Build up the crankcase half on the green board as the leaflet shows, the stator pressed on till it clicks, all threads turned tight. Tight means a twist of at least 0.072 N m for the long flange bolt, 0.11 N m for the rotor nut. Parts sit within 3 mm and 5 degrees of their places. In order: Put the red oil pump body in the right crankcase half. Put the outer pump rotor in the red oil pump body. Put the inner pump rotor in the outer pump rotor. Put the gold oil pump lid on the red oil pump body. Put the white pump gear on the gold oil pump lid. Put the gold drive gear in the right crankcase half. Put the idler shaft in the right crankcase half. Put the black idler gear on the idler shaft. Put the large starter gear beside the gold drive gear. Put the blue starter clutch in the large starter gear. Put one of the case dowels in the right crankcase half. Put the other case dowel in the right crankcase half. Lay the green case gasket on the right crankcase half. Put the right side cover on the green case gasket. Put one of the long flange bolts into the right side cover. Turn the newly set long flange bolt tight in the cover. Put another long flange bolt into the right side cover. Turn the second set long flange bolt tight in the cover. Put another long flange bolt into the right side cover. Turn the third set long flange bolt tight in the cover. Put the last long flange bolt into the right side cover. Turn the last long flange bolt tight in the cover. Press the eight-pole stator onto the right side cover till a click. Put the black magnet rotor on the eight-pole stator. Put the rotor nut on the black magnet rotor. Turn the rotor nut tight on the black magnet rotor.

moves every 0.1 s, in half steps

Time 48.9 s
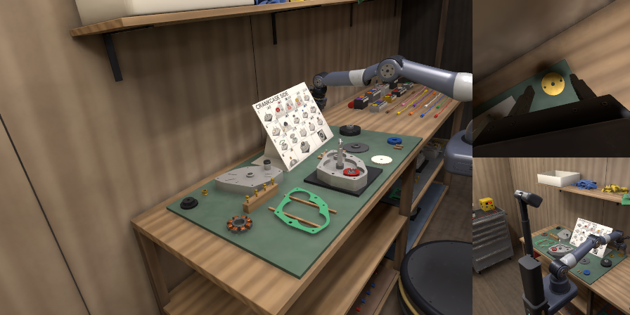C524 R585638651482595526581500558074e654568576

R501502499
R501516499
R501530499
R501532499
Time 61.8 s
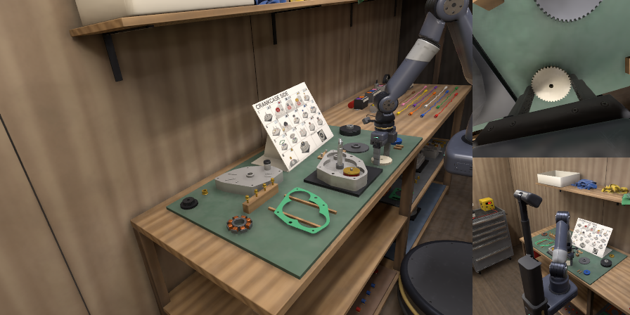C524 R625646524500600500573500568074e665513519

R501480499
R503460497
R503450492500502500500
R507450483
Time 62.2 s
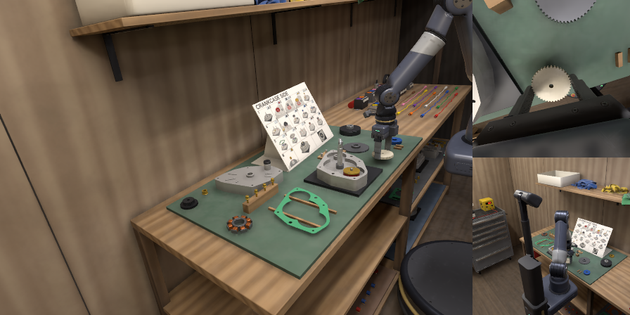C524 R626638522499600500574500567074e671510518

R509454468500504500500
R510462454
R503472446500504500500
R491478441
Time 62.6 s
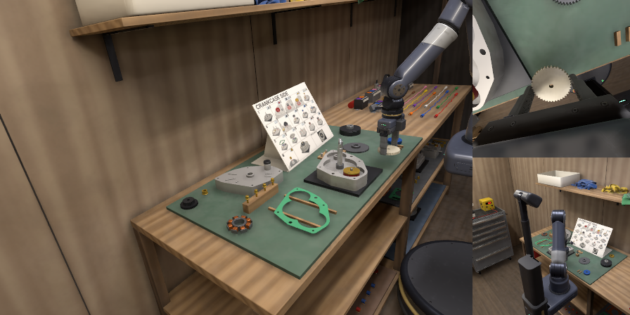C524 R626630512499600501576500565074e678506513

R460480437497504500500
R429480435497506500500
R409482442500506500500
R401484449
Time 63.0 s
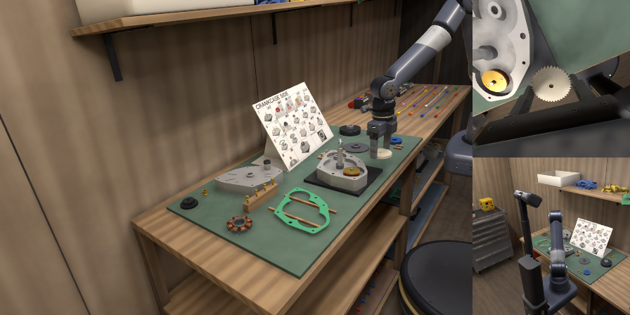C524 R610626498500600500578500562074e672509507

R397486453499502501500
R399488456499504501500
R409490460
R427496469
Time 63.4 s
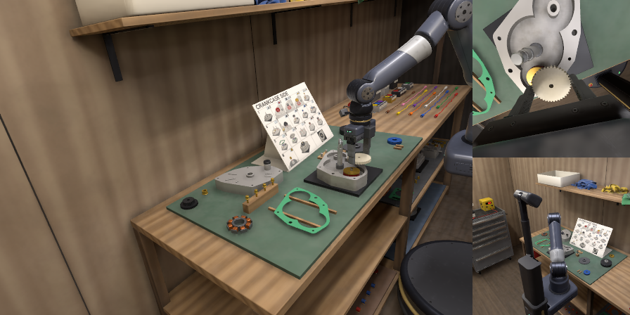C524 R589624489500600500579500561074e659518502

R453506480499502501500
R475516490
R490514495
hold
